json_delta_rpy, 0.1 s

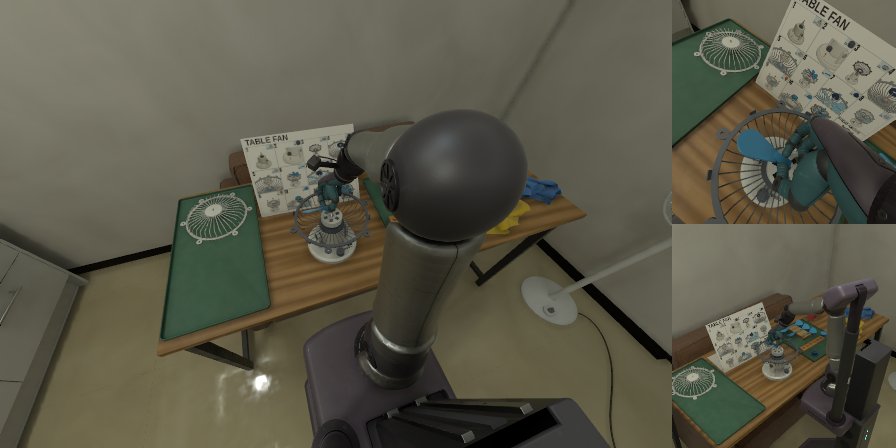R 455 25 197, -33 21 -92, 94 20 -29, 2, tips 18 34 106, 18 57 108, 6 45 62, -10 42 56, -22 42 51. Base. Camera 13 132 707, 59 -18 -79, -30 -95 0

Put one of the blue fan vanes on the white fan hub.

{"arm": {"grip": 0.00}}
